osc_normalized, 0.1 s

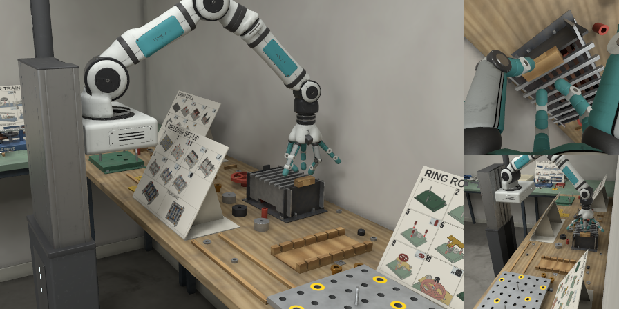R 649 -156 160, 1 -2 -100, -5 100 -2, 40, tips 0 -28 146, 112 -37 130, 16 23 147, -16 22 147, -113 -37 129. Base. Camera -382 -1400 654, 50 82 -27, 86 -52 1

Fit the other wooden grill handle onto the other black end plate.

[-0.030, 0.092, 0.048, 0.000, 0.000, 0.000, 0.63, 0.000, 0.051, -0.017, -0.005, 0.007, 0.004, -0.026, -0.033, -0.018, 0.020, -0.033, -0.019, 0.014, 0.007, 0.011, 0.000, 0.000, 0.000]
